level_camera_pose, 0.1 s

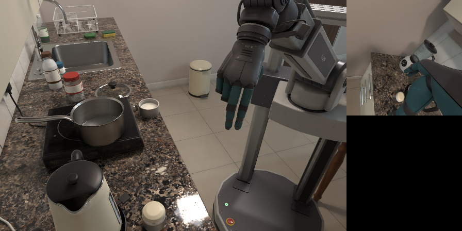R 144 302 437, -1 100 0, -45 0 -89, 93, tips 15 -10 122, 24 103 119, 6 105 123, -9 31 79, -19 32 71. Camera 654, 0 59 81, 100 0 0
R536576359499600500455500411093t500500500i500500500m500500500r500500500l500500500

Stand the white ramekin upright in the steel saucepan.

R531580369496600502456500410093m499500500r500500499l501500500
